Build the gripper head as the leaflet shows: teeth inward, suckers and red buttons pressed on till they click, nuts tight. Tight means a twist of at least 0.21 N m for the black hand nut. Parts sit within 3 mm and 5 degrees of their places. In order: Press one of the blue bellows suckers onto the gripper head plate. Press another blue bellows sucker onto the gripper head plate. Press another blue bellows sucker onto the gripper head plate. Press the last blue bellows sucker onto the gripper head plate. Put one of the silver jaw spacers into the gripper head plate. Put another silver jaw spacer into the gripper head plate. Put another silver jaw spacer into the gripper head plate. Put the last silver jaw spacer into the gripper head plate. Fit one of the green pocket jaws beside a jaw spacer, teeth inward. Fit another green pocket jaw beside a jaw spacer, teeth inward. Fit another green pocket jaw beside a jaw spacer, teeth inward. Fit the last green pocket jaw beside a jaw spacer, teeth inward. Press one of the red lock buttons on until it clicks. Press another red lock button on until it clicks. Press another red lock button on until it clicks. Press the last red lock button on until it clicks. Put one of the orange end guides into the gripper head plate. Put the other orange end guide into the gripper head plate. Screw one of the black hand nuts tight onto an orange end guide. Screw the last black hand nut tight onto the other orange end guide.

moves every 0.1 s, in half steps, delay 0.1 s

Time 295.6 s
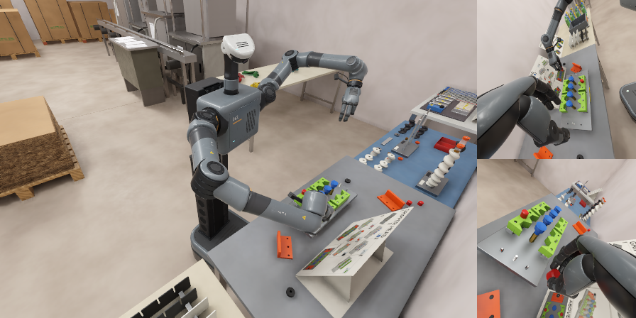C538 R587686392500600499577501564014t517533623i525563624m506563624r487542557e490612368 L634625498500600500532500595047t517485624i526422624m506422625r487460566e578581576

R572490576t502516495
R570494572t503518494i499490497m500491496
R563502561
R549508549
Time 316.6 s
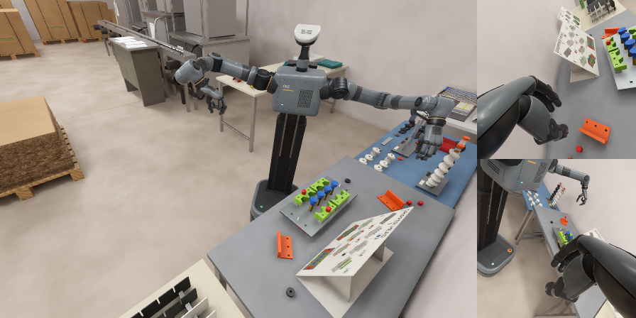C538 R477625504500600499599500483030t517524624i526570625m506570624r487541566e470589588 L718659455499600501535499594030t517475623i526429624m506429624r487459566e718631561

L542600489t499505501i500498501m500498501r500500501e494520500
L540602489e494522494
L540604489r500500501
L538604491
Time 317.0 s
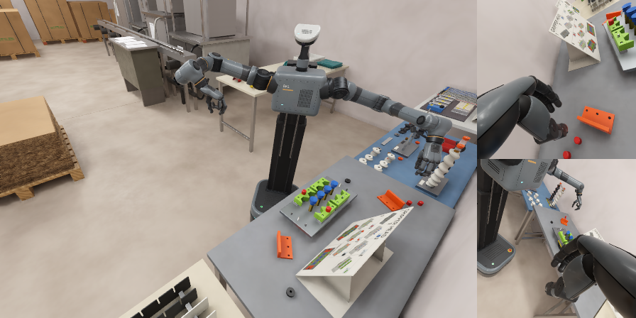C538 R477625504500600499599500483030t517524624i526570625m506570624r487541566e470589588 L726678453499600501535499594034t516478624i526427625m506428624r487460566e716636560

L534604491
L532604491
L528600491
L520590494
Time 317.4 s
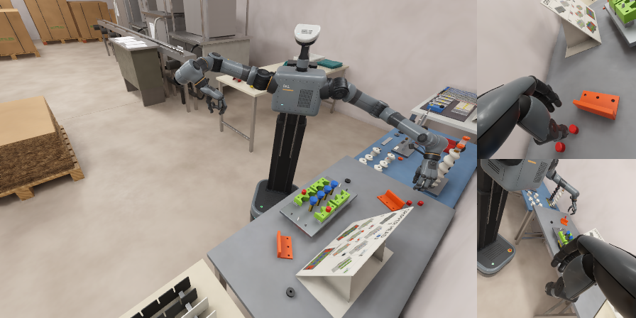C538 R477625504500600499599500483030t517524624i526570625m506570624r487541566e470589588 L734703451499600501535499594035t516479624i526427625m506428624r487460566e713643554

L512576496
L506558498
L502542498
L500524500
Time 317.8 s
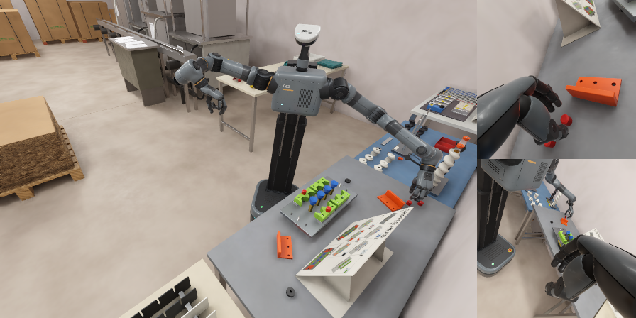C538 R477625504500600499599500483030t517524624i526570625m506570624r487541566e470589588 L735714451499600501535499594035t516479624i526427625m506428624r487460566e710649551

hold
hold
L502504492
L504508484500502500500
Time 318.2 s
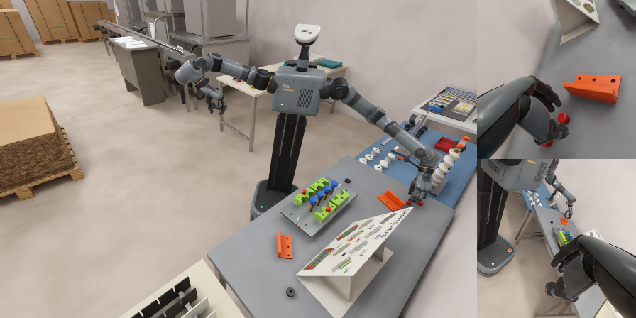C538 R477625505500600499599500483030t517524624i526570625m506570624r487541566e470589588 L735716450499600501535500594035t516479624i526427625m506428624r487460566e710649550

L502512486
L500516494
L500524500
L500528502
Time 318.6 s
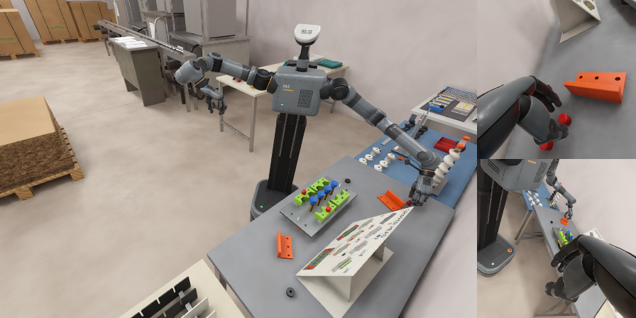C538 R477625504500600499599500483030t517524624i526570625m506570624r487541566e470589588 L736720448499600501536499593035t516479624i526427625m506428624r487460566e708651546

L498524502
L500516500
L500508500
L500502500
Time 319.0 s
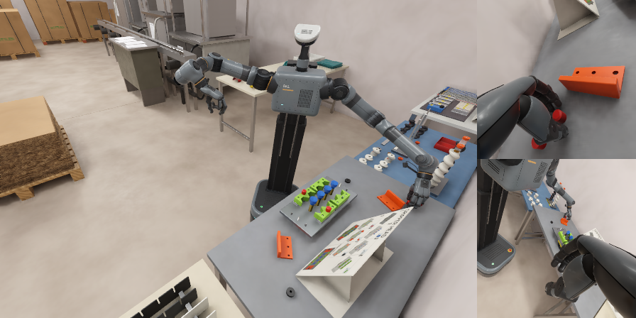C538 R477625504500600499599500483030t517524624i526570625m506570624r487541566e470589588 L735723448499600501536500593035t516479624i526427625m506428624r487460566e707652545

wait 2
L502498500t500494500i499506500m500505500
hold
L500498500t500494500i499506500m500505500
Lt500495500i499506500m500505500
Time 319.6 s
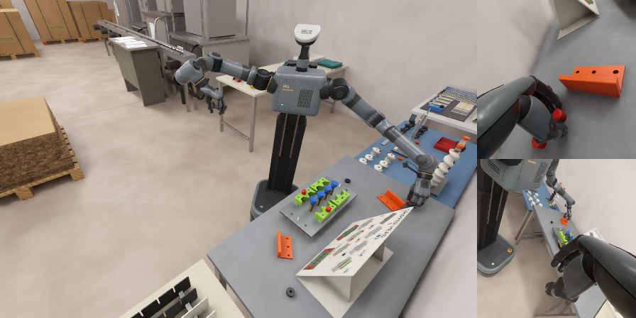C538 R477625504500600499599500483030t517524624i526570625m506570624r487541566e470589588 L736723448499600501536500593025t516474624i525433625m506432624r487460566e707652545

L500498500t500496500i499506500m500505500
L500496500t500496500i499506500m500505500
L500486500t500498500m500505500
L500476500t501500500i500501499m500505500
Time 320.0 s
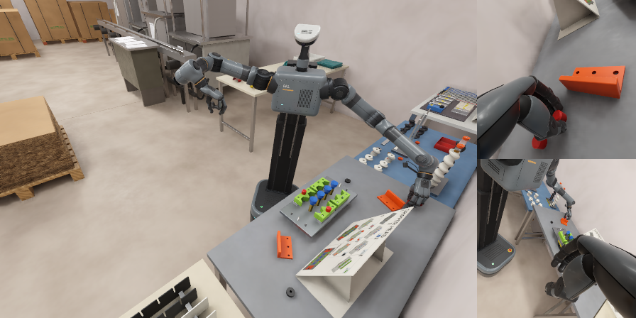C538 R477625504500600499599500483030t517524624i526570625m506570624r487541566e470589588 L736722448499600501536500593017t516471624i525438625m506437625r487460566e708651546

L502458502m500505500
L502446502t501490498i499506499m500502499e518474516
L500462500t501483495i499509498m500503497r500500497
Lt501482495i499509498m500504497
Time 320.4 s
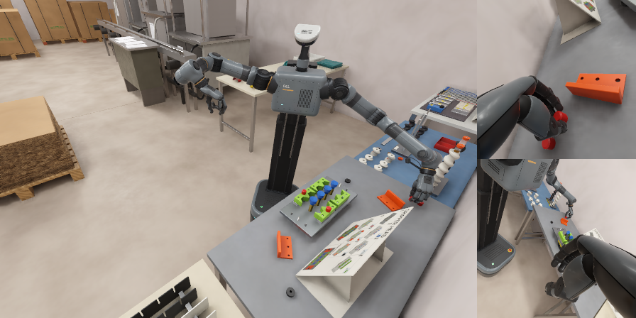C538 R477625505500600499599500483030t517524624i526570625m506570624r487541566e470589588 L736713448500600500536500593015t517470624i525439625m506439625r487460566e710647548

Li499510497m500506497r500500497
Lt502485496r500500497
Lr500500497
Lr500500497
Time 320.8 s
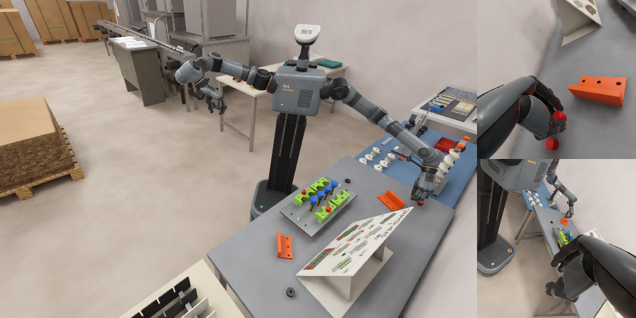C538 R477625504500600499599500483030t517524624i526570625m506570624r487541566e470589588 L736713448499600501536500593014t516470624i525439625m506439624r487460562e710647548

L492486502
L482464500498502500500i499510497r500499497
L462448495498504500500
L436444493500504502500
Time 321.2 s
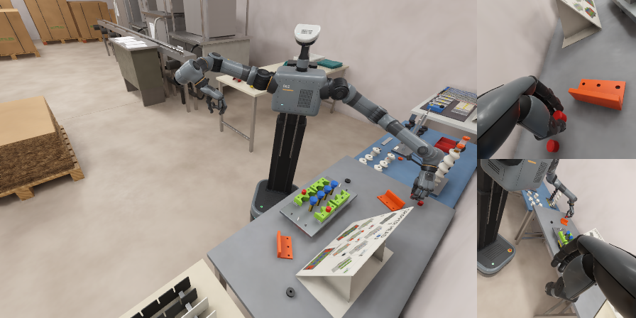C538 R477625504500600499599500483030t517524624i526570625m506570624r487541566e470589588 L733708448500600500537500593014t516470624i525439625m506439624r487459559e712646551

L414448490502506502500t502484495i499511496r500499498
L402454488500508502500t503482495i499512496m500507498
L396460486500508502500t503480494i499513496m500508497r500499499
L394464486500508502500t503479493i499513495
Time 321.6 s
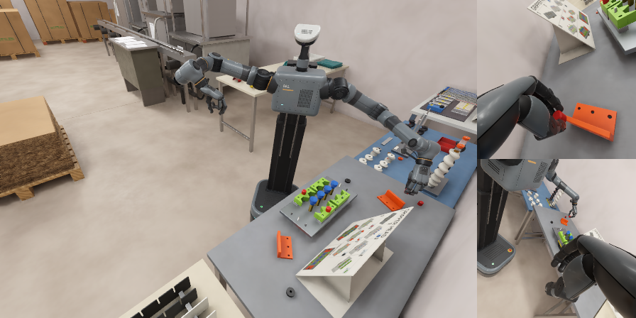C538 R477625504500600499599500483030t517524624i526570625m506570624r487541566e470589588 L712696445499600500541501591014t516469624i525439625m506440624r487458557e713644554

L394468488500508504500e502492490
L392472488500508504500
L390476486500508502500
L390478486500508502500
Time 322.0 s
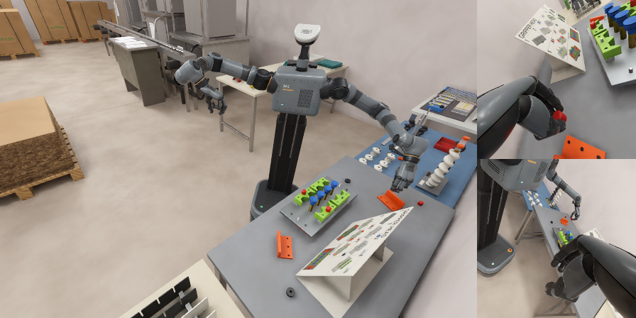C538 R477625504500600499599500483030t517524624i526570625m506570624r487541566e470589588 L691691442497600500546501589013t516469624i525440625m506440624r486458557e713643550

L392480486500508504500
L390482486500508504500
L390482486500508502500
L390484486500508502500
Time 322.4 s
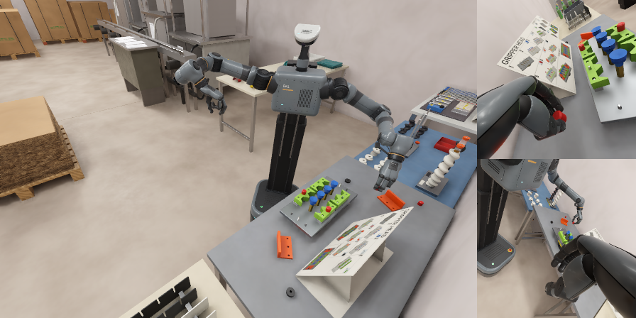C538 R477625504500600499599500483030t517524624i526570625m506570624r487541566e470589588 L668687439496600501551502586013t516469624i525440625m506440624r486458557e711644542

L390488486500508504500
L390492486498508504500
L400498488498508502500
L414504490500508502500
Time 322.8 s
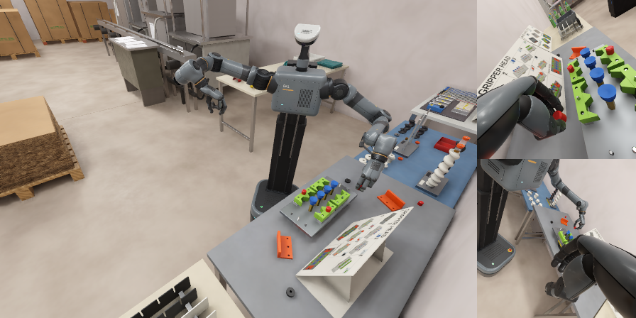C538 R477625504500600499599500483030t517524624i526570625m506570624r487541566e470589588 L644684436494600501556503583013t516469624i525440625m506440624r486458557e705648530

L440514493
L468526495
L488526500
L498514500
